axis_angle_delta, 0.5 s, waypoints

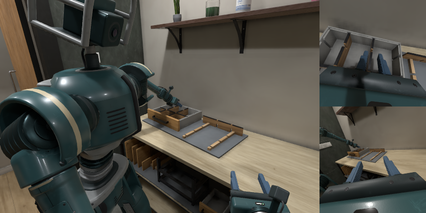R 473 1 1049, -11 99 1, 99 11 0, 60. L 92 829 949, 42 67 -61, 85 -53 1, 28. Base. Camera 390 -449 1411, -32 89 -34, 95 32 -5

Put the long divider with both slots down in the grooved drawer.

right position: 0.0 0.0 0.0; rotation: 0.07 0.98 -0.21 0.9
left position: 0.0 0.0 0.0; rotation: -0.62 -0.49 0.61 0.4
base: 0.9 1.9 0.0
